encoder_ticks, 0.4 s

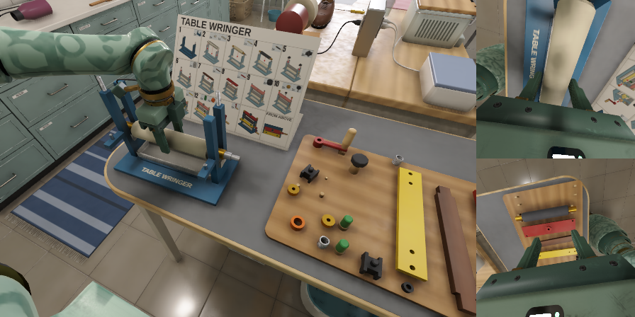R joints 136 62 -111 80 -124 130 56, 507 -459 290, -1 -1 -100, -100 -5 1, 60. L joints 114 65 -113 106 -115 93 -75, 477 353 96, 0 0 -100, 100 5 0, 54. Torso joints 262. Base. Head 25 49. Camera 169 33 494, 60 28 -75, 42 -91 0
3595,2759,780,2956,643,3524,2685,60,3342,2787,763,3258,736,3103,1197,54,262,0,0,2048,2328,2600

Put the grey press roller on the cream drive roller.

3542,2769,781,2971,675,3439,2526,60,3430,2797,774,3251,741,3218,1124,54,262,0,0,2048,2328,2600
